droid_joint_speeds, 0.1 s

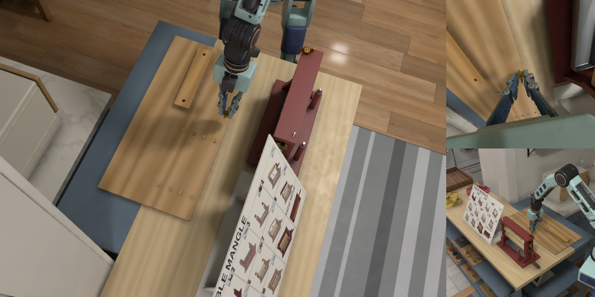R joints 1 42 -14 100 17 30 -6, 574 -116 75, 16 -5 -99, 31 95 1, 15. Torso joints 437. Base. Camera 1169 -136 1108, -42 2 -91, -8 100 5

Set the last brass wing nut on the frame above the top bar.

[-0.05, -0.19, 0.10, -0.14, -0.26, 0.28, -0.38, 0.95, 0.000, 0.000, 0.000, 0.00]
